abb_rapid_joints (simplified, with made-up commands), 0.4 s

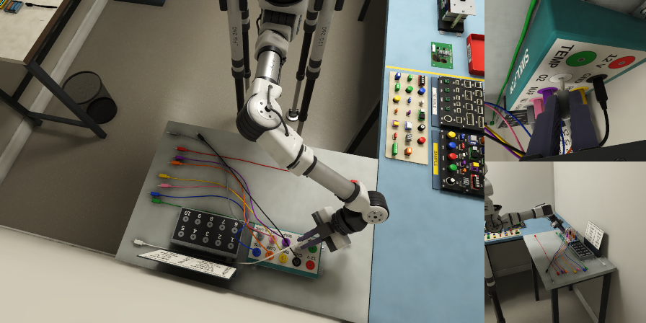R joints 13 97 -114 83 -115 101 -45, 836 89 71, 33 -68 -65, 90 43 1, 11. Torso joints 661. Base. Camera 967 -36 952, -39 -7 -92, -6 100 -5
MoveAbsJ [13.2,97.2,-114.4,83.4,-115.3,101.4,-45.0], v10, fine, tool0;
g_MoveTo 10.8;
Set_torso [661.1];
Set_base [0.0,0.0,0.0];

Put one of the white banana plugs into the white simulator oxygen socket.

MoveAbsJ [13.0,96.7,-114.8,83.0,-115.6,101.0,-44.9], v20, fine, tool0;
g_MoveTo 0.0;
